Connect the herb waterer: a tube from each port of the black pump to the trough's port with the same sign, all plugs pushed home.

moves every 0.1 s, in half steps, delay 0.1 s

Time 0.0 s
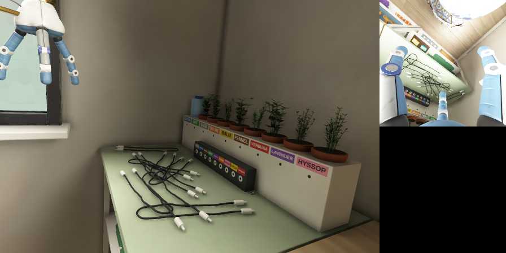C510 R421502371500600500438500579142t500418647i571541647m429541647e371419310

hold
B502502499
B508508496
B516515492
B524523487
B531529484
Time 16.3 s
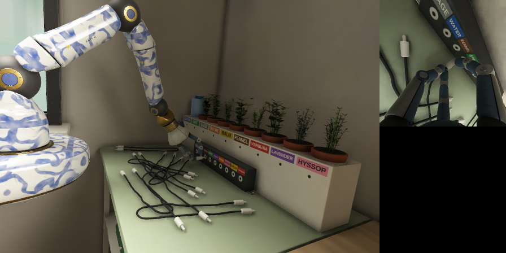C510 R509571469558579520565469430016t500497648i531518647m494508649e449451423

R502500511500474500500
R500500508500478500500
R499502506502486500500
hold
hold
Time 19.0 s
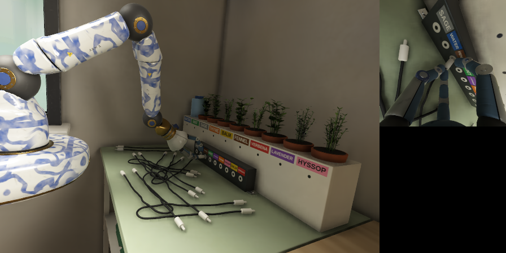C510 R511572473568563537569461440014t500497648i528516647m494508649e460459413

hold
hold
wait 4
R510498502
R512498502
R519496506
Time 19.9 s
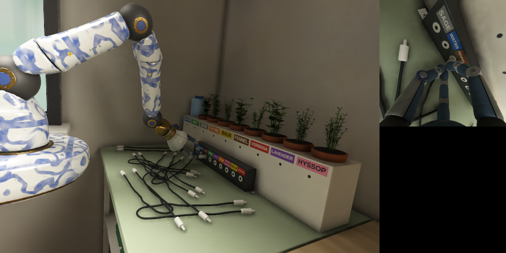C510 R511572473568563537569461440004t500497648i515508647m494508649e460459413

R525496509
R528498512
R534498513m511491494
R532496513t500513494
Rt500515493
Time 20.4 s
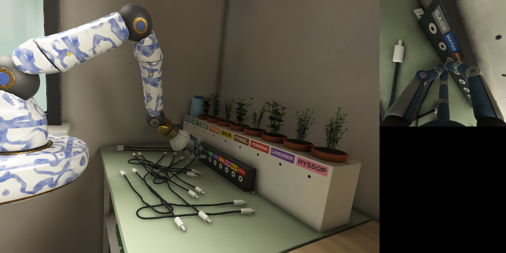C510 R513571474568564537570461440004t500497648i515508647m493507649e460460413

Rt500517493
hold
hold
hold
R516498503
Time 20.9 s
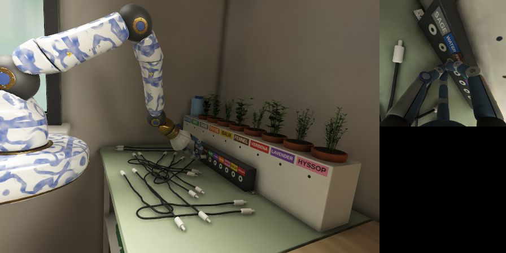C510 R514571474567564537570462440004t500498650i515508647m492507650e460460414

R506498501e506506493
R498498498t500516492
R495498493t500516492m513491494
R497498495
R499500496
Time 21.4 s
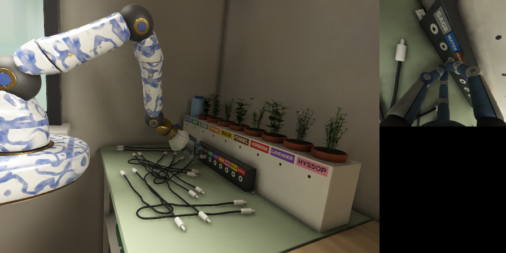C510 R513571474568563537569461440003t500499650i515508647m492508650e460460413

hold
hold
hold
hold
hold
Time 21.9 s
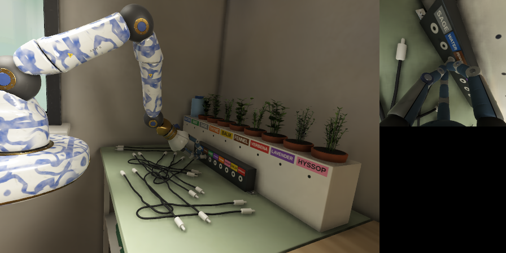C510 R512571473568563537569461439003t500501649i515508647m493509651e460460412

hold
Rt500495496i493496500m500496495
R498498498t500480495i498499500m494498494
R496498497t500469495i504503500m488501493
R490496498t500477497m486502495
R483490492497502505500t500494501i505503500m489503498
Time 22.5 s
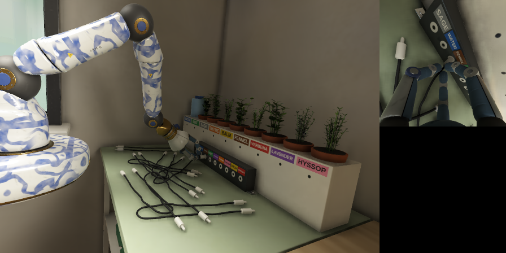C510 R512571473568563537569461439015t500482645i513507647m488507645e460459412

R475482485496508511500t500505503m497502503
R463472470494520517500m502501504
R461466459493532523500
R468470457498546522500
R476478458503558517500m501500500
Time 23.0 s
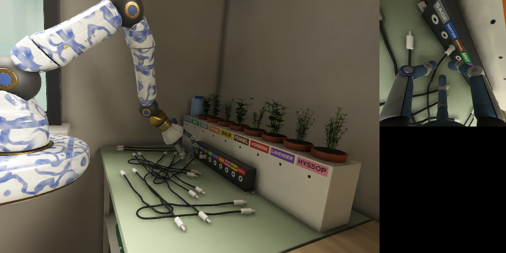C510 R505566466565572525564466431027t500478647i518510647m481510647e451449413

R484488456503566515500
R491498455503566517500e493498513
R500522461501552523500
R509542467501534527500
R512540480500516520500
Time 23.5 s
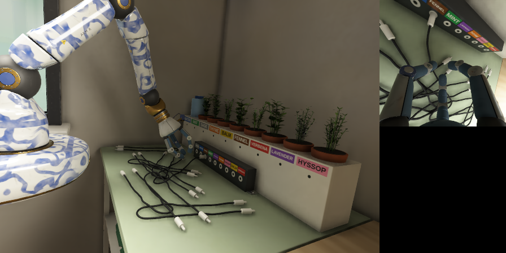C510 R501564454557582493523476406026t500478647i518510647m482510647e446445416

R510528490502504511500
R505514495
R502504498
R500500500500500500500
hold
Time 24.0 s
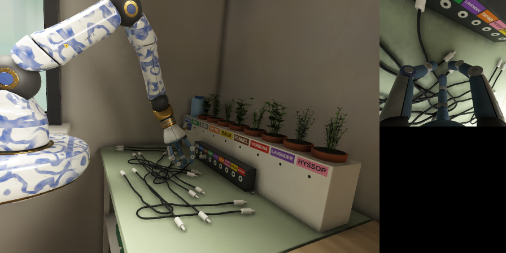C510 R503571451548587490518479404026t500478647i518510647m482510647e451449415

hold
R506506501500502500500
R512514500
R517522497500502500500
R519524498500504500500
R515522499
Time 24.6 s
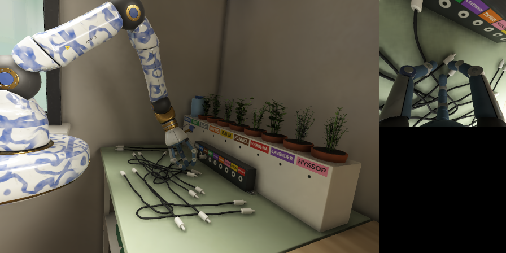C510 R505574450548587489517479404026t500478647i518510647m482510647e453452416

R509514498
R502506498
hold
hold
Rt500507500i508505500m507495501
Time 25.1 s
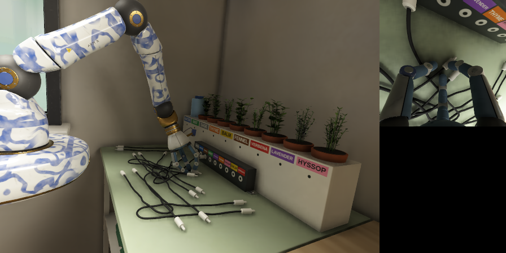C510 R507577450547587489516479404025t500479647i518510647m483510646e455455417

Rt500523496i513508500m515491497
Rt500520497
Rt500514497i507504500m510494497
Rt500508497
hold
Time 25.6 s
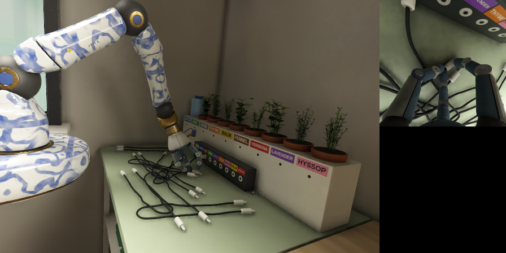C510 R507578450547587489516479404018t500495647i530518647m492507647e455455417

hold
hold
hold
R500486498499498494500
R501472496497496487500
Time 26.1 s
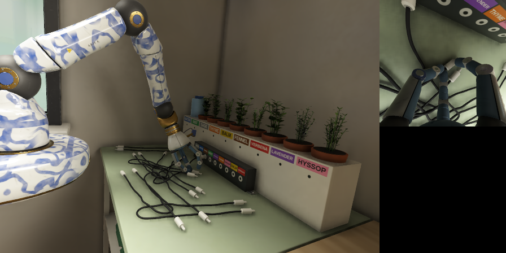C510 R507578450547587489516479404018t500495647i531518647m492507647e455455417

R504464491495488476500
R509464484494478470500
R512468480495466474500
R517474477497456483500
R519482477498452491500e512484441
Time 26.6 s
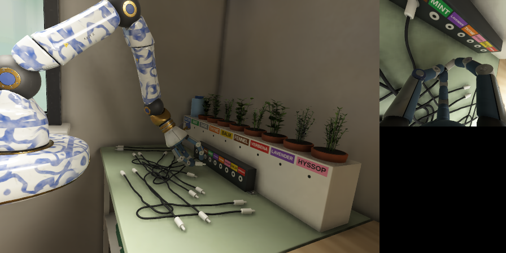C510 R509569447565576496527471408018t500495647i531518647m492507647e449449417

R518490479499450496500
R520494480498448498500
R524496480496448499500
R533508486495456505500m506494496
R542518494494466507500
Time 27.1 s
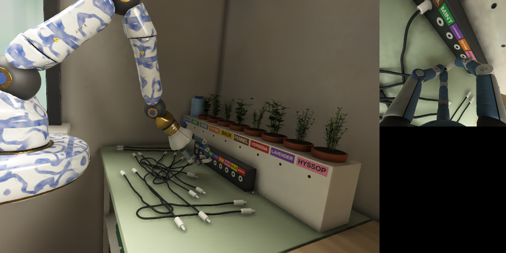C510 R514566442563574525565468431018t500495647i531518647m492507647e454446399

R536520501495480503500
R524516503
R511508504
hold
hold
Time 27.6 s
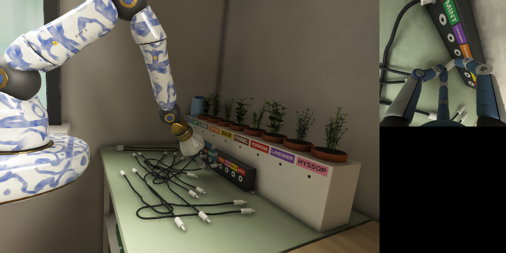C510 R522571443556577532576468444018t500495647i531518647m492507647e459451394

hold
hold
R503504505500496502500
R506508509497494504500
R507510507497494505500
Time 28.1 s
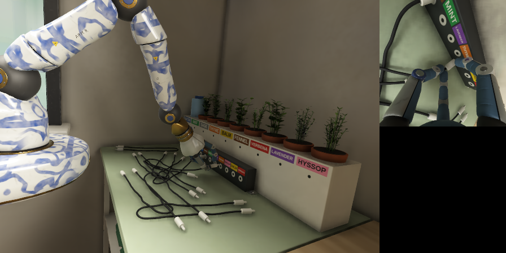C510 R522571443556577532576468444018t500495647i531518647m492507647e459452394

R503508507499494504500
R502502502500496502500
R500500502
hold
hold
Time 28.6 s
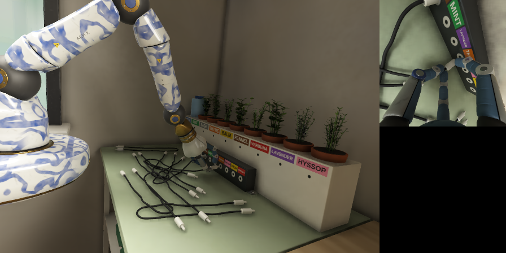C510 R523573444551579533580470448018t500495647i531518647m492507647e460453394

hold
R505500503
R513498509
R513498509
R509498504500500498500
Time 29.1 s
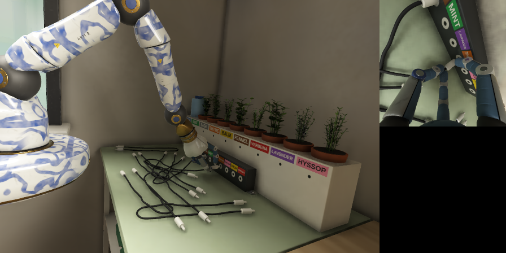C510 R524573446552579533580470448018t500495647i531518647m492507647e461453395

R506498501506502489500
R504498501513506478500
R502498498516508473500
R502498500515506475500
R504498503509504484500
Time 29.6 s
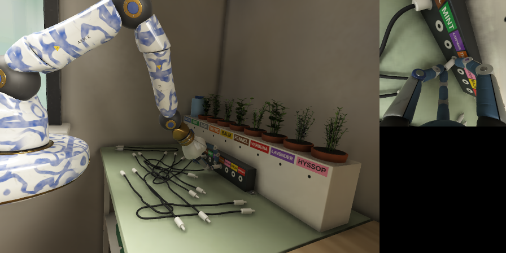C510 R525572446562569537574464443018t500495647i531518647m492507647e463457391

hold
hold
R506500501
hold
hold
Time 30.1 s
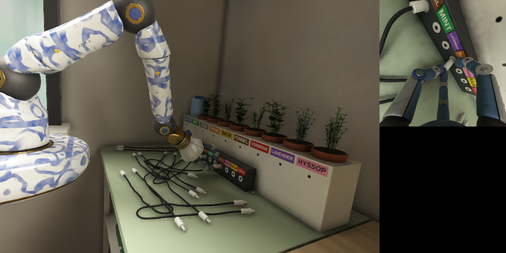C510 R525572446567564538571461441018t500495647i531518647m492507647e465459390

Ri492495499
Ri484491499
Ri486491500
hold
hold
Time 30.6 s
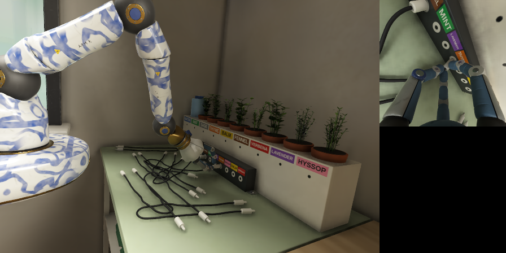C510 R525572446567564538571461441008t500495647i518510647m492507647e465459390

hold
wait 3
R508496502
R510496502
R516496503
R521498506
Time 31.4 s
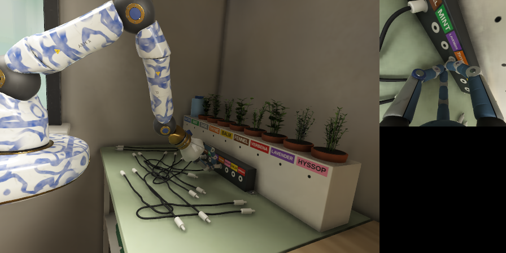C510 R525572446567564538570461440006t500495647i515508647m492507647e465459390

R528498512
R532496513m507494497
R527498509t500511495m510493496
Rt500513495
hold
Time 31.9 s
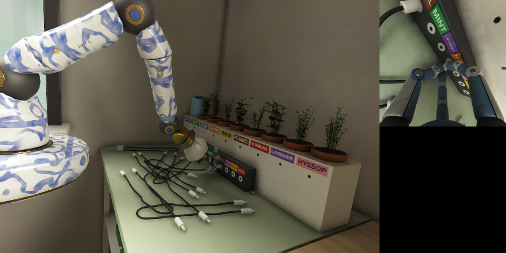C510 R528572447566564538571462441007t500493647i515508647m491504646e465460390

hold
hold
R513498505
R504500503
R494500499
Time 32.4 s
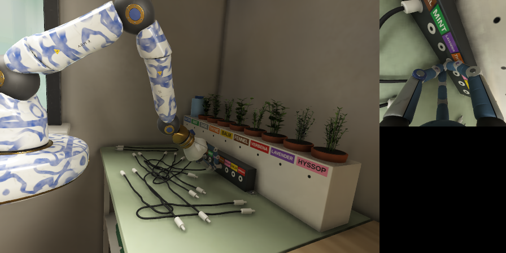C510 R528572447566564538571462441006t500494648i515508647m491504647e465460390

R489500496t500513494m512493495
R491500494t500513494
hold
hold
Rt500513493
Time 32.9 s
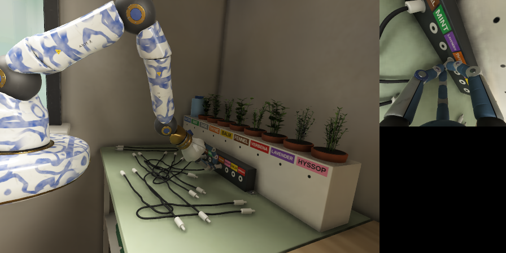C510 R526572447567563538570461441005t500495649i515508647m492505648e465459390

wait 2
R498500498t500493497i495497500m498501498
R500498498500500500500t500485496i499500500m492504498
R496498497t500480495i504503499m487507497
R491496496i505503500
R481490492497502504500t500496501m495503500
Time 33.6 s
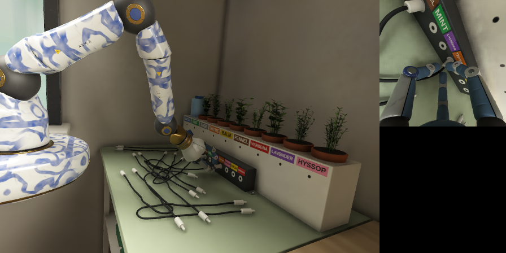C510 R526572446568563538570461441018t500482645i514508647m486508646e465459389

R470482488496506507500t500502503m500500502
R449472488495518513500
R437464487494530517500t500502501
R440468494494540517500
R449476500499548514500
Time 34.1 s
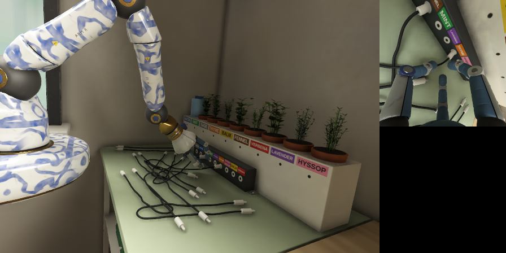C510 R516566443566570528565465433026t500478647i518510647m481511647e456448395

R454482503502554513500
R456488503503554513500
R456498505505554513500
R457508501505554515500e487504532
R467528500503542523500
